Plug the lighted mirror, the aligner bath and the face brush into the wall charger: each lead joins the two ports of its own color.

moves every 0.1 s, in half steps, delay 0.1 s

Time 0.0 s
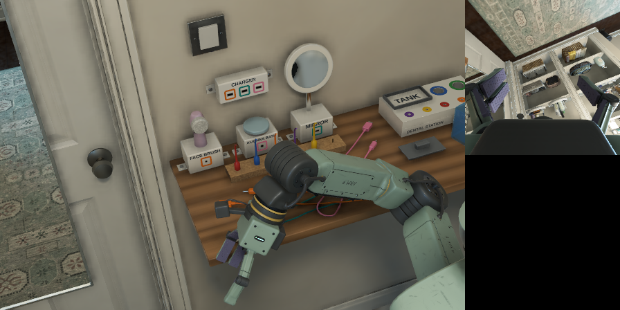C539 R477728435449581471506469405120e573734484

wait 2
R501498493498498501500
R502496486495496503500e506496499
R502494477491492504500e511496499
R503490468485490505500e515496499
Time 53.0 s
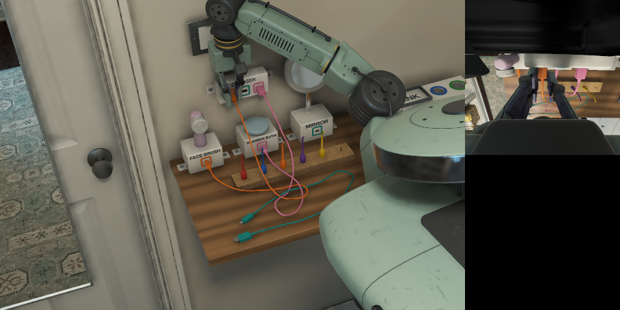C539 R482710559496599513595499531016e555691514

R500502504504500503500
R501502502
R500502500
hold
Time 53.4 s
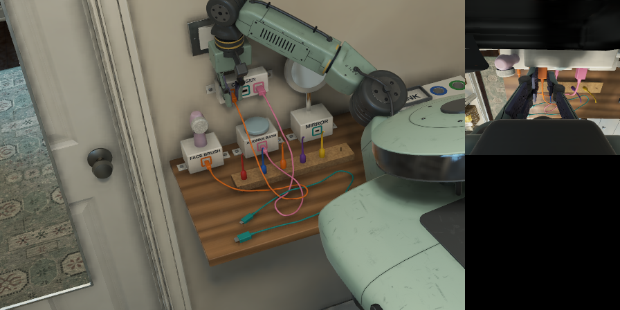C539 R482711559495599514595500531016e556691514

hold
R500502500500500500510
R500502500500500500508
hold
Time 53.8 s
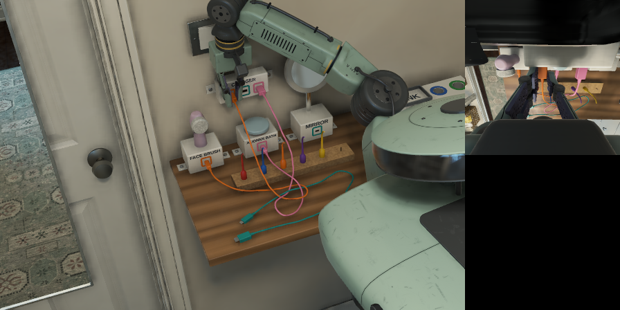C539 R482711559495599514595500531016e557691514

hold
R502492495
R507480486
R517478470505498502507e533482486
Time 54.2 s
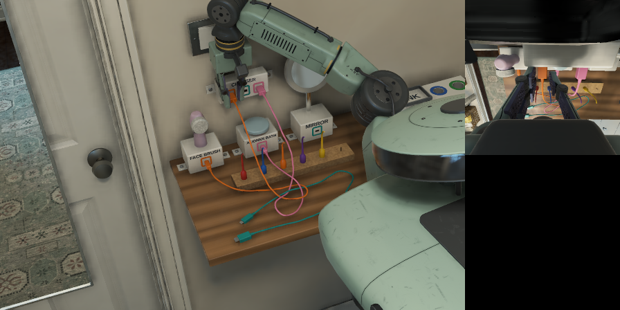C539 R482710558495599514595500531024e557690513

R530486451511492506500e572486484
R536502435520480510500e605502484
R530518428533464513500
R521530428540452514500
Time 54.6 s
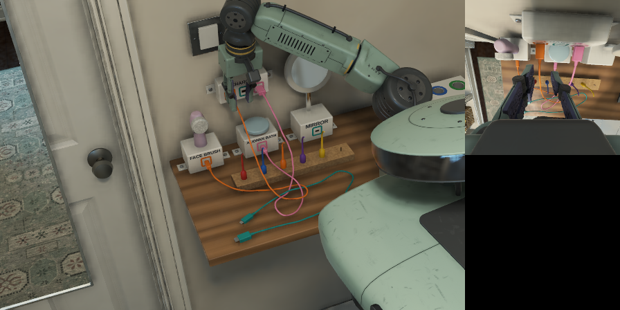C539 R487708549490597523593501538031e570689511

R511534429543446511500
R502538428542440505500e578550492
R495542427536438496500e556548498
R488544424525434488500e531544505
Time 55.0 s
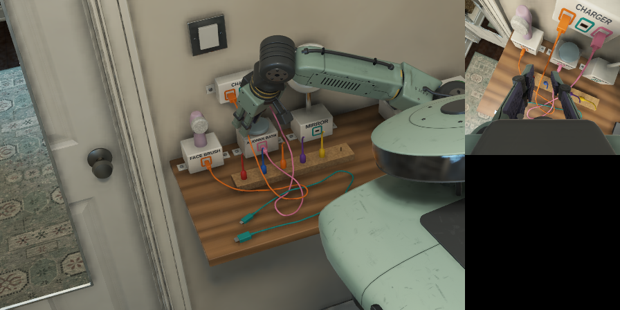C539 R490716532468583545568488572031e594700508

R486546423514432478500e504534514
R485546425500434471500
R486544427488438466500
R489542430478440464500
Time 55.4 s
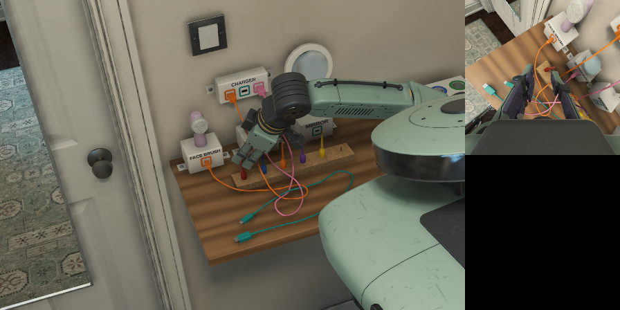C539 R487725516462586534524474593031e592706512

R492542426473442462500
R496540427472446464500e438510527
R499540428476450472500e445516524
R501540436482460480500e458520520
